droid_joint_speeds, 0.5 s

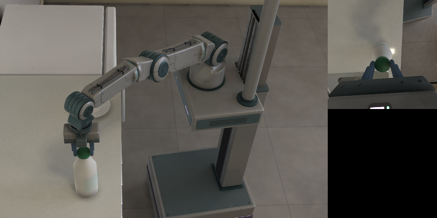R joints -35 65 15 21 -14 96 137, 610 430 217, 0 -1 -100, -99 12 0, 43. Torso joints 603. Camera 640 1513 1545, -18 -67 -72, -98 20 6

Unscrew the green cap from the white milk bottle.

[0.06, -0.28, 0.01, 0.44, 0.02, -0.20, 0.06, 0.36, 0.002]
